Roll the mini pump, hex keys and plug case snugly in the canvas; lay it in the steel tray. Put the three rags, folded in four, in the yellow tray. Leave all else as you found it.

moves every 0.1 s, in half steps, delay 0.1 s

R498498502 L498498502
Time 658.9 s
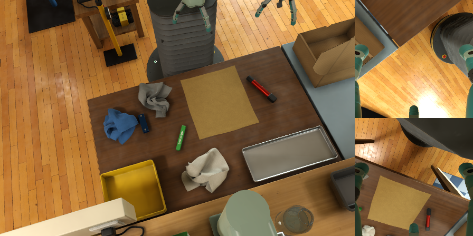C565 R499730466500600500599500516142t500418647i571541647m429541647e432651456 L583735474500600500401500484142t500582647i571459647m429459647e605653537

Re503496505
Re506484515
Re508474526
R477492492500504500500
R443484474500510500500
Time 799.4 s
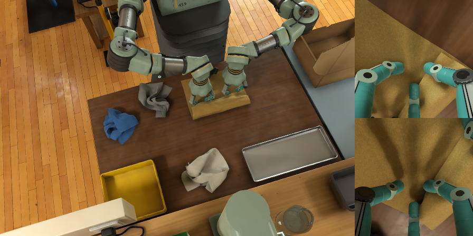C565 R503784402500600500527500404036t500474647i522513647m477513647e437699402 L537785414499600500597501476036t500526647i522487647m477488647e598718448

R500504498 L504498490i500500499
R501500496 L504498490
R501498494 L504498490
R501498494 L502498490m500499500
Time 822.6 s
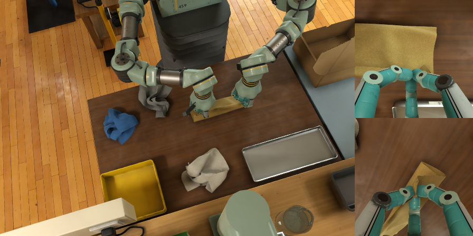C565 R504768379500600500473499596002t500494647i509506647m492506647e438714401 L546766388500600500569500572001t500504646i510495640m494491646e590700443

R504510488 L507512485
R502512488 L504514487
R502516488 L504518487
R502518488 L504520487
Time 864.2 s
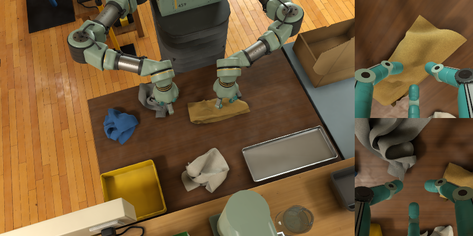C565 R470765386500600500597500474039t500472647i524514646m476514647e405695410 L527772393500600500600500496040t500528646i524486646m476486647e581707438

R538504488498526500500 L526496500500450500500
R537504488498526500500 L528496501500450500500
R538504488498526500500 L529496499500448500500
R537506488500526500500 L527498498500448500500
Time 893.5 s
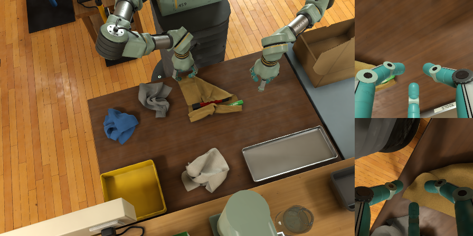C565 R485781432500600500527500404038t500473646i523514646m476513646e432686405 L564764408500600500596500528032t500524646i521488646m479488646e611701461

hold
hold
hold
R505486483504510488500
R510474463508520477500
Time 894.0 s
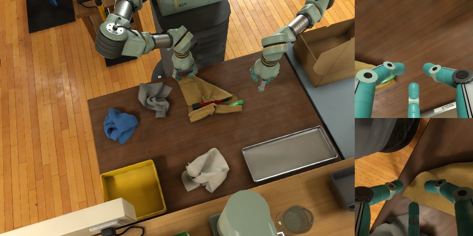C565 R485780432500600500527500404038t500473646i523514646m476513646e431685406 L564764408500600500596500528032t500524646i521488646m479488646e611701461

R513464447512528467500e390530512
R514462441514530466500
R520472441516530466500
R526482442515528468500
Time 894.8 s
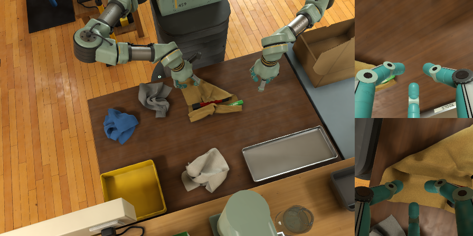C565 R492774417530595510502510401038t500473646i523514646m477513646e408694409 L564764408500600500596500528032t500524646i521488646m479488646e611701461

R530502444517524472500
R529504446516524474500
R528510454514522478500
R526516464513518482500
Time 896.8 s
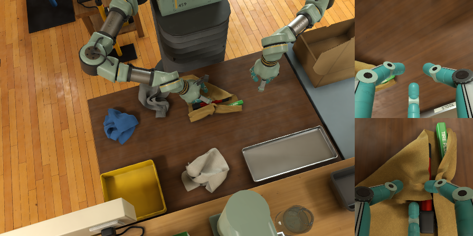C565 R506780402555582516484529405038t500473646i523514646m477513646e408710407 L564764408500600500596500528032t500524646i521488646m479488646e611701461

R507506505
R510500504
R510498504
R508498503
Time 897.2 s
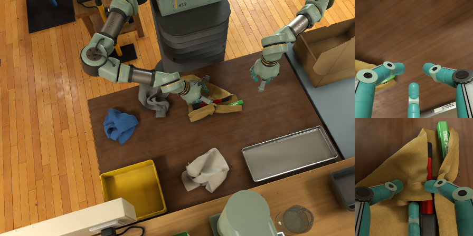C565 R507781402555582516484529406038t500473646i523514646m477513646e409711406 L564764408500600500596500528032t500524646i521488646m479488646e611701461

hold
hold
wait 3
R501496504t500504500i498498500m503498500
R503496505t500505500i497498500m504498500
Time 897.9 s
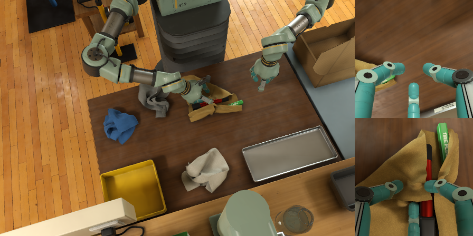C565 R508781402555582516484529406038t500473646i523514646m477513646e410711406 L564764408500600500596500528032t500524646i521488646m479488646e611701461

R505496505m504498500
R505498505t500505500i497498500m504498500
R505498505t500505500i497498500m504498500
R505498505t500505500m504498500
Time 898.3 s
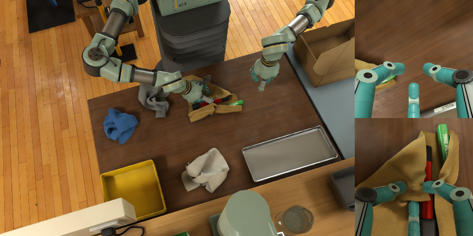C565 R509781402555582516484529405029t500478646i520512646m480512646e410711406 L564764408500600500596500528032t500524646i521488646m479488646e611701461

R503496505t500505500i497498500m504497500
R501496504t500505500i497498500m504497500
Rt500505500i497498500m504497500
R499496504t500505500i497498500m504498500
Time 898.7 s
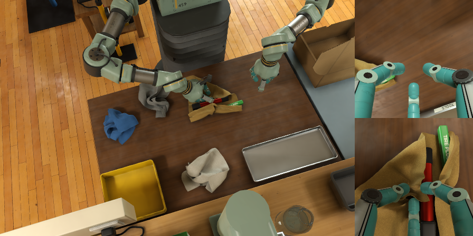C565 R510781403555582516484529405019t500484647i517510646m485509647e411711406 L564764408500600500596500528032t500524646i521488646m479488646e611701461

Rt500505500i497498500m505498500
Rt500505500i497498500m505498500
R499496504t500505500i497498500m505497500
Rt500505500i496498500m505497500
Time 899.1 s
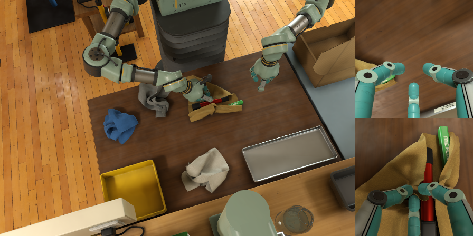C565 R510781403555582516484529405008t500491647i514508646m490506647e411711406 L564764408500600500596500528032t500524646i521488646m479488646e611701461

Rt500505500m505497500
Rt500505500i496498501m505497500
Rt500506499i496498500m506496499
Ri496497500m507495498
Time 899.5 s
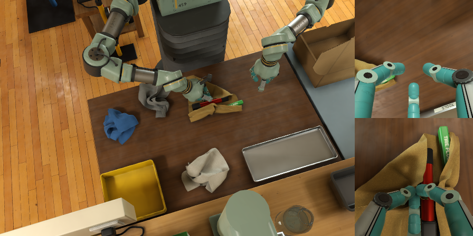C565 R510781403555582516484529406001t500495648i510506647m493505648e411711406 L564764408500600500596500528032t500524646i521488646m479488646e611701461

Ri495497499
Ri494496499
Rt500505498i494496499
Ri493496499
Ri495497498
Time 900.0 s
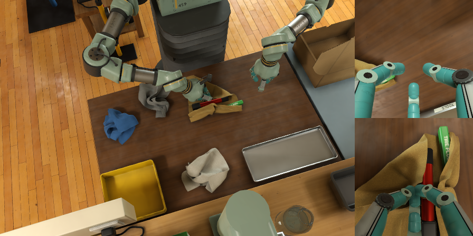C565 R510781403555582516484529405000t500495649i508505649m494505650e411711406 L564764408500600500596500528032t500524646i521488646m479488646e611701461

Rt500512494i488493492m514491491
Rt500520488i479488484m524485483
Rt500527482i471483475m532480473
Rt500527481i470482474m533480471
R500496502t500527482
R500492502
R499488504
R501486504
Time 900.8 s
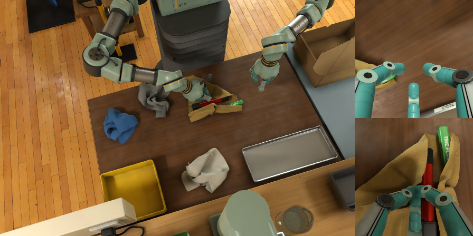C565 R510781403555582516484529405000t500496648i506504648m496505649e411711406 L564764408500600500596500528032t500524646i521488646m479488646e611701461

R501484506
R501484504
R501484506m532479472
R503480507
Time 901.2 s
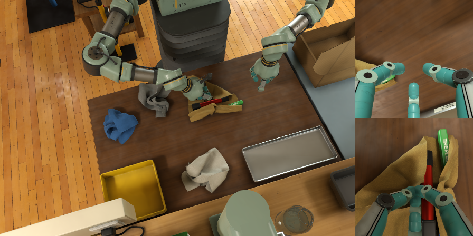C565 R510779403555582516484529405000t500496648i506504648m496505649e411709406 L564764408500600500596500528032t500524646i521488646m479488646e611701461

R503478509
R505474509
R504474511
R504472511
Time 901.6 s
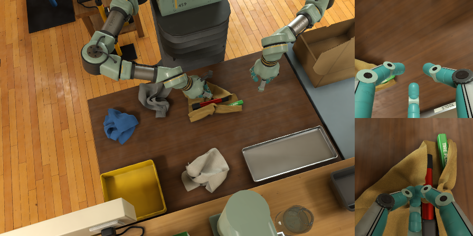C565 R510776404555582516484529406000t500496648i506504648m496505649e411707406 L564764408500600500596500528032t500524646i521488646m479488646e611701461

R502474511t500500499i498499499m500498498
Rt500499499
hold
Rt500501498i497499498
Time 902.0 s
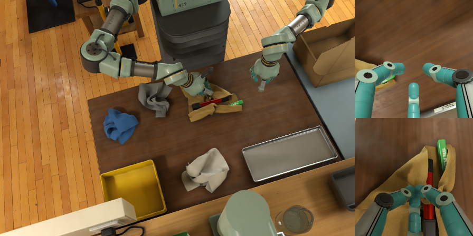C565 R511772405555582516484529405000t500494648i507504648m494505649e411705406 L564764408500600500596500528032t500524646i521488646m479488646e611701461

R500496502t500503497i495498497m505497497
Rt500505497i494497496m506496496
Ri493497496m507496496
R502498502500502502500i494497497m506496496
R502498500500510512500t500498499i500501498m500500498
R504500499501518520500t500489500i508506500m491505499
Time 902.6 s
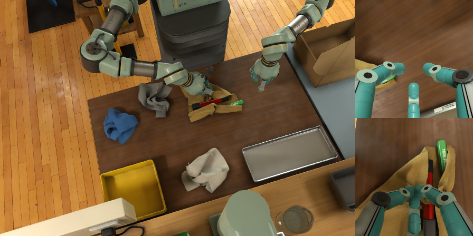C565 R511772405555582516484529406000t500493647i507504647m494504648e411705406 L564764408500600500596500528032t500524646i521488646m479488646e611701461

R504498499499524528500t500487499i513508499m487507499
R505500497499526532500t500487500i512507500
R503498496499526532500
R503498494499526532500i503502500
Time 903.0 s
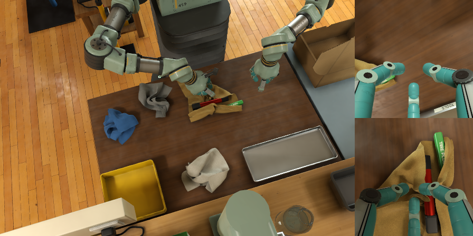C565 R511773405546588511471526408022t500481646i517510646m484510646e418697405 L564764408500600500596500528032t500524646i521488646m479488646e611701461

R503498496498528534500i501500500
R505500497498528534500i500499500
R505500497498528534500t500501500m500499500
R505500497499528532500
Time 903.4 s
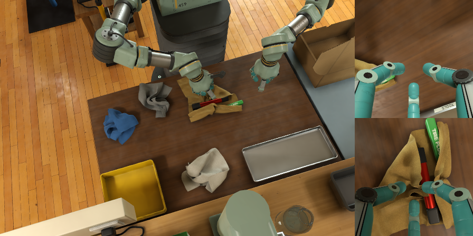C565 R511773404531595505454519413029t500477647i520511646m481512647e429688405 L564764408500600500596500528032t500524646i521488646m479488646e611701461

R505500497499526532500
R503500494499526532500
R503500494498526534500
R503502494499524530500
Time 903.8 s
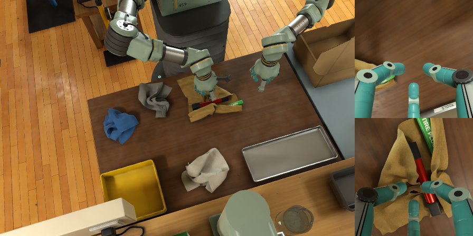C565 R512774403514599501440509421028t500478646i520511646m481511647e441681406 L564764408500600500596500528032t500524646i521488646m479488646e611701461

R502508498498518522500
R500512500
R498510502
R498506502
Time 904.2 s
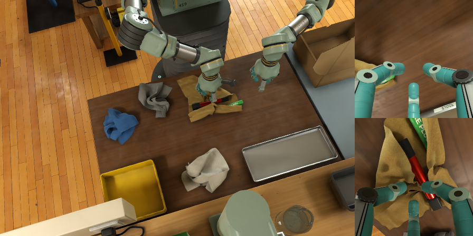C565 R512775402500600500431500428028t500478646i520511646m481511647e452679408 L564764408500600500596500528032t500524646i521488646m479488646e611701461

hold
hold
hold
R498498502500486500500t500496500i503502500m497502500
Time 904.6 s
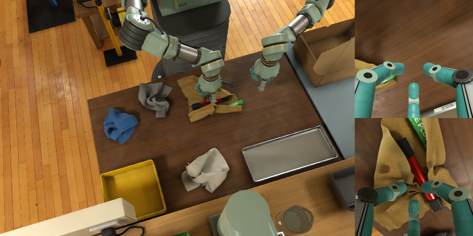C565 R512776402500600500430500428028t500478646i520511646m481511647e452679408 L564764408500600500596500528032t500524646i521488646m479488646e611701461

R497498504500470500500
R497500504500458500500m497502500
R497500506500454500500
R497500506500452500500
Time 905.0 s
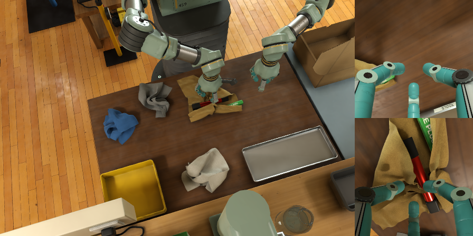C565 R512776402500600500441500419035t500475647i522513646m478513647e452680408 L564764408500600500596500528032t500524646i521488646m479488646e611701461

R497498504500452500500
R497498504500452500500
R497500504500450500500
R497500506500450500500
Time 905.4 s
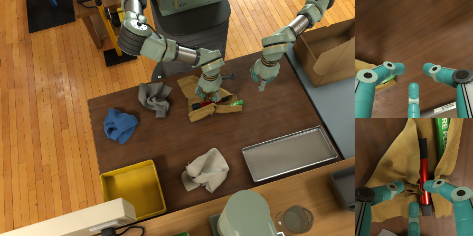C565 R512776402500600500464500407035t500474647i523513646m478513647e450683406 L564764408500600500596500528032t500524646i521488646m479488646e611701461

R497500506500450500500
R497498506500452500500
R497500504500452500500
R497500504500452500500
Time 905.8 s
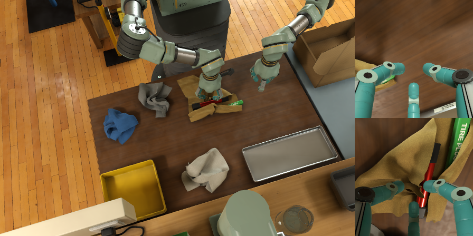C565 R512776403500600500490500401035t500474647i523513646m478513647e449686405 L564764408500600500596500528032t500524646i521488646m479488646e611701461

R497500504500452500500
R497500506500452500500
R499500506500454500500
R499504506500466500500
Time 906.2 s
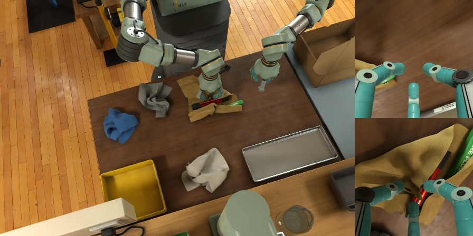C565 R512777403500600500515500401035t500474647i523513646m478513647e447689404 L564764408500600500596500528032t500524646i521488646m479488646e611701461

R497508504
R497510504
R498512502500496498500
R498514502
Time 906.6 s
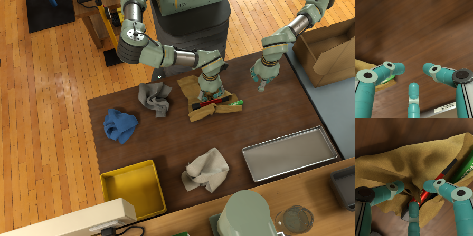C565 R512778404499600500527500404035t500474647i523513646m478513647e447691404 L564764408500600500596500528032t500524646i521488646m479488646e611701461

R498514502
hold
hold
hold
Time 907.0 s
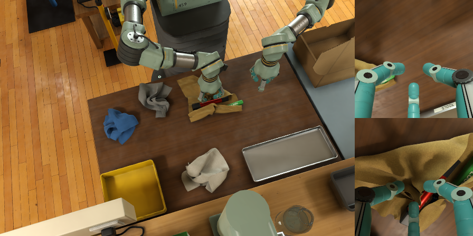C565 R512780404500600500528500404035t500474647i523513646m478513647e447693403 L564764408500600500596500528032t500524646i521488646m479488646e611701461

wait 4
R498498502
hold
hold
R498500502t500505500i496498500m504498500
R498502502
R498504502t500505500m504498500
R498504502t500505500i496498500m504497500
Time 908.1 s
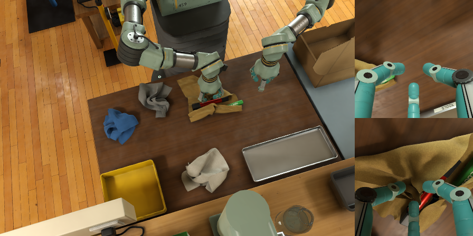C565 R512781404500600500527500404029t500478647i520512646m480512647e447693403 L564764408500600500596500528032t500524646i521488646m479488646e611701461

R498504502t500505500i496498500m504497500
R498504502t500505500i496498500m504497500
R498506502t500505500i496498500m505498500
R498506502t500505500i496498500m505498500
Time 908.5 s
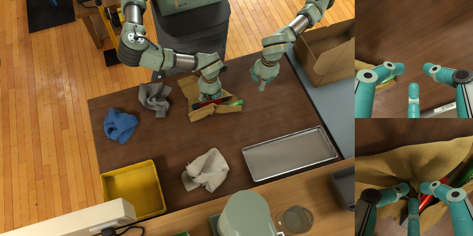C565 R511782404500600500527500404019t500484647i516509646m484509647e447694403 L564764408500600500596500528032t500524646i521488646m479488646e611701461

R500506502t500505500i496498500m505498500
R500504502t500505500i496498500m505497500
Rt500505500i496497500m505497500
Rt500505500i496497500m505497500
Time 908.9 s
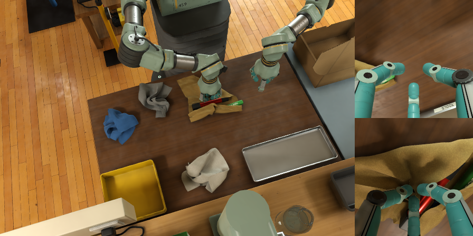C565 R512783404500600500527500404008t500490647i512507647m490506647e447695403 L564764408500600500596500528032t500524646i521488646m479488646e611701461

Rt500505500i496497500m505497500
R498498502t500505500i495497500m505497500
Rt500506499i494497499m506496499
Rt500506499i493496499m507496499
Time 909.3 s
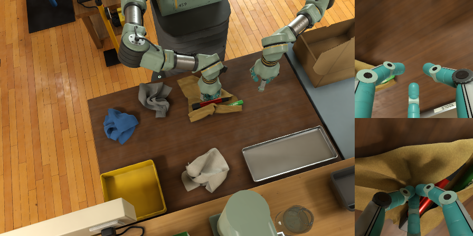C565 R512783404500600500527500404001t500494648i510506648m493504648e447695403 L564764408500600500596500528032t500524646i521488646m479488646e611701461

Rt500504498i495497497m505497497
Rt500513493i484491490m516491489
Rt500522487i473485481m527485480
Rt500527482i467481473m533481472
hold
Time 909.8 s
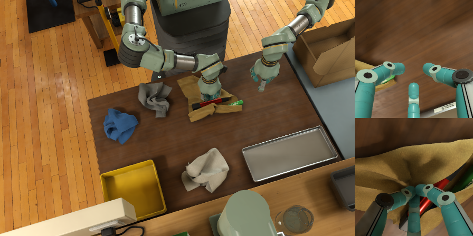C565 R512783404500600500527500404000t500496648i508506649m494504649e447695403 L564764408500600500596500528032t500524646i521488646m479488646e611701461

Rt500525483
hold
Ri469485475
hold
R498492502
R499488504
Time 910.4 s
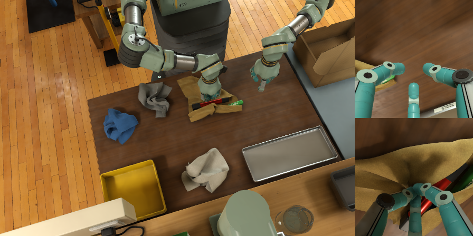C565 R512783404500600500527500404000t500498647i509501648m495506649e447695403 L564764408500600500596500528032t500524646i521488646m479488646e611701461

R499484504
R499480504
R501476506
R503470509
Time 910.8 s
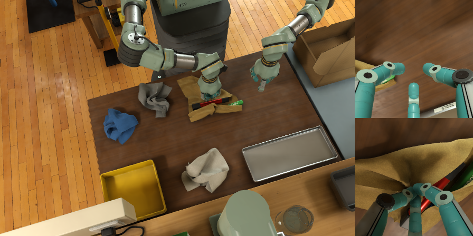C565 R512782404500600500527500404000t500498647i509501648m495506649e447694403 L564764408500600500596500528032t500524646i521488646m479488646e611701461

R502466511
R502464511
R503472509
hold
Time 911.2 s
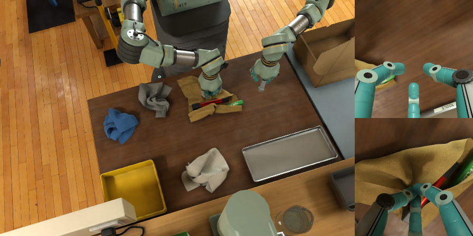C565 R512777405500600500527500404000t500498647i509501648m495506649e447690404 L564764408500600500596500528032t500524646i521488646m479488646e611701461

R499492504
hold
hold
hold
hold
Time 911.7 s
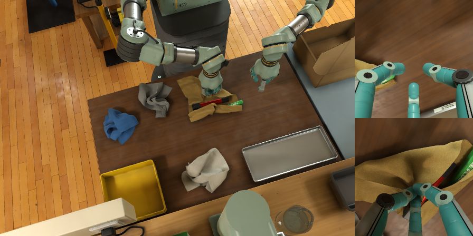C565 R513775405500600500527500404000t500498647i509501648m496507649e447689404 L564764408500600500596500528032t500524646i521488646m479488646e611701461

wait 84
R499496504
R506488511
R513478520
R520470528
R523466530
R525466533
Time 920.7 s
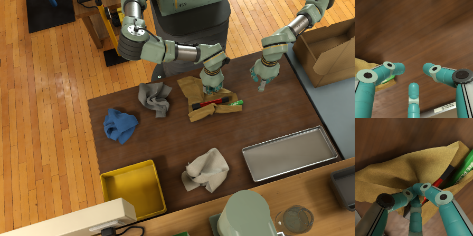C565 R514773408500600500527500404000t500498647i509501648m496507649e449687405 L564764408500600500596500528032t500524646i521488646m479488646e611701461

R525464533
R525466533
R523466532
R524476537
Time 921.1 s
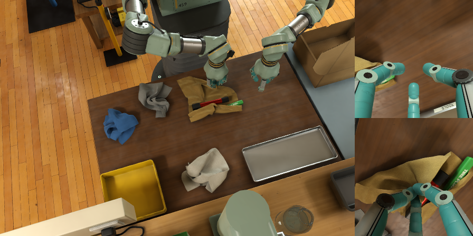C565 R518768412500600500527500404000t500498647i509501648m496507649e453682407 L564764408500600500596500528032t500524646i521488646m479488646e611701461

R528486541
R529494547
R530498550
R530500550
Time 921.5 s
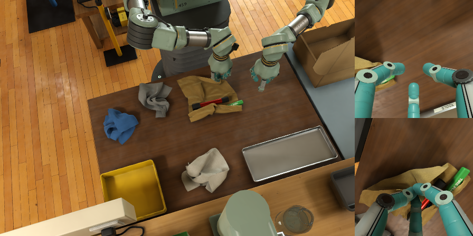C565 R523766418500600500528500404000t500498647i509501648m496507649e458679409 L564764408500600500596500528032t500524646i521488646m479488646e611701461

R530500550
R530500550500500500500
R529502547
R523508542
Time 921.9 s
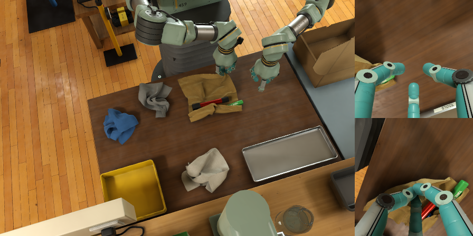C565 R528766425500600500527500404000t500498647i509501648m496507649e465678411 L564764408500600500596500528032t500524646i521488646m479488646e611701461

R518514538
R513520533
R511522530
R510524528
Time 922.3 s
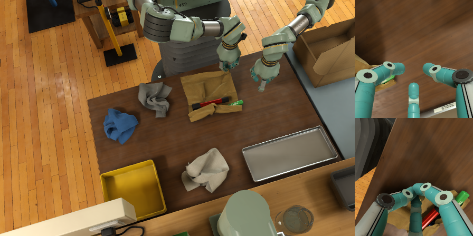C565 R531768431500600500527500404000t500498647i509501648m496507649e471678413 L564764408500600500596500528032t500524646i521488646m479488646e611701461

R510524528
R509524530
R509522530
R509522530
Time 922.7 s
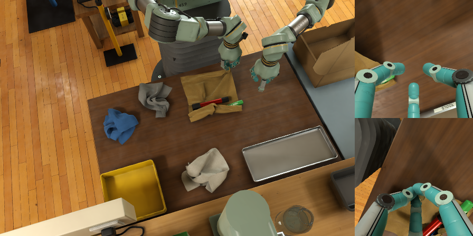C565 R533772435500600500527500404000t500498647i509501648m496507649e475680414 L564764408500600500596500528032t500524646i521488646m479488646e611701461

R510524528
R508524524
R505524521
R503522519
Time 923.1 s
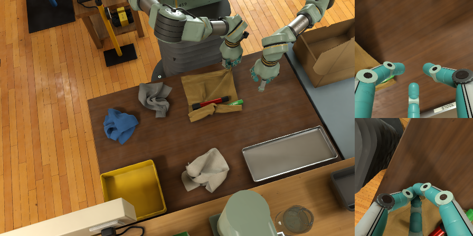C565 R535776440500600500527500404000t500498647i509501648m496507649e479682415 L564764408500600500596500528032t500524646i521488646m479488646e611701461

R501522516
R501522516
R502522514
R502524514
